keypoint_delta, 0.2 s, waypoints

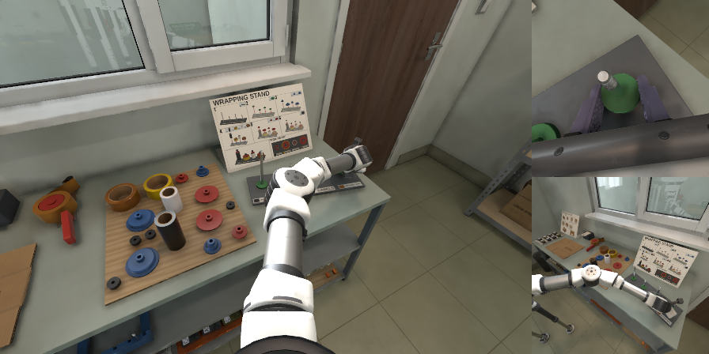R 315 626 732, 9 77 64, 99 -1 -12, 40. Base. Camera 657, 0 67 74, 100 0 0

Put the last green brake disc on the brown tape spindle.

R498502502479500503521500498 B500500500
